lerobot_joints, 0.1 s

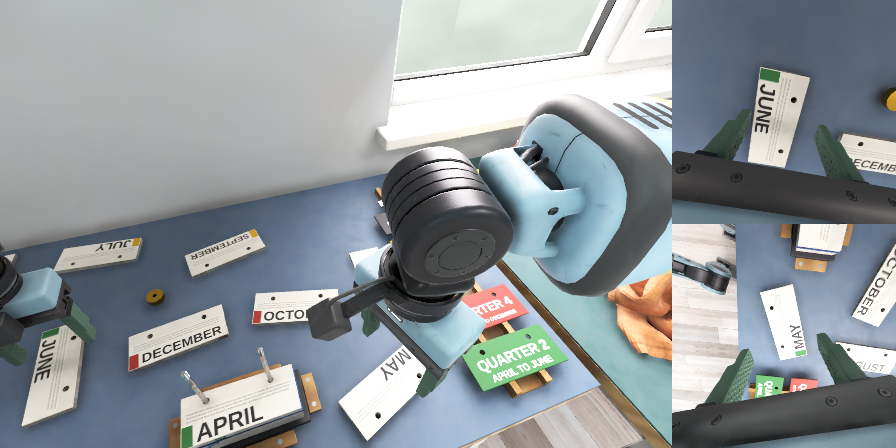R joints 132 27 -96 124 97 -84 147, 382 -69 883, 0 1 -100, 79 61 0, 75. L joints 114 77 -91 116 84 -83 -118, 433 397 800, -1 0 -100, 38 -93 0, 75. Torso joints 335. Base. Head 0 44. Camera 219 0 1239, 72 0 -69, 0 -100 0
{"right_j1.pos": 132.3, "right_j2.pos": 27.3, "right_j3.pos": -96.0, "right_j4.pos": 123.5, "right_j5.pos": 97.1, "right_j6.pos": -83.5, "right_j7.pos": 147.5, "right_grip.pos": 68, "left_j1.pos": 113.5, "left_j2.pos": 76.5, "left_j3.pos": -91.1, "left_j4.pos": 116.1, "left_j5.pos": 84.3, "left_j6.pos": -82.9, "left_j7.pos": -117.9, "left_grip.pos": 68, "t1.pos": 335.1, "forward.pos": 0.0, "left.pos": 0.0, "turn_left.pos": 0.0, "pan.pos": -0.1, "tilt.pos": 44.0}

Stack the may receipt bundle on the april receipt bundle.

{"right_j1.pos": 127.0, "right_j2.pos": 26.1, "right_j3.pos": -100.6, "right_j4.pos": 123.0, "right_j5.pos": 89.3, "right_j6.pos": -79.8, "right_j7.pos": 148.0, "right_grip.pos": 68, "left_j1.pos": 113.5, "left_j2.pos": 76.6, "left_j3.pos": -91.1, "left_j4.pos": 116.1, "left_j5.pos": 84.2, "left_j6.pos": -82.9, "left_j7.pos": -117.9, "left_grip.pos": 68, "t1.pos": 335.4, "forward.pos": -0.1, "left.pos": 0.0, "turn_left.pos": 0.0, "pan.pos": -0.1, "tilt.pos": 44.0}
